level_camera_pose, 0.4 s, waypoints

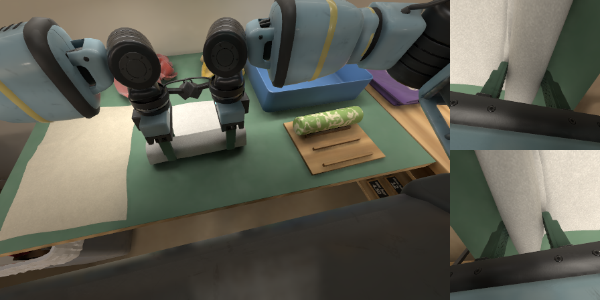R 7 351 263, 3 99 -12, -20 12 97, 52. L -134 352 231, 3 99 -12, 20 -13 -97, 52. Base. Head -12 58. Camera 386, 0 85 53, 100 0 0
R502588316503599488480512597052 L466588308503599488520487403052 B500500500 E500500

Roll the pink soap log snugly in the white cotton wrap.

R501588318507593465482536592050 L466588309507593464519464409050
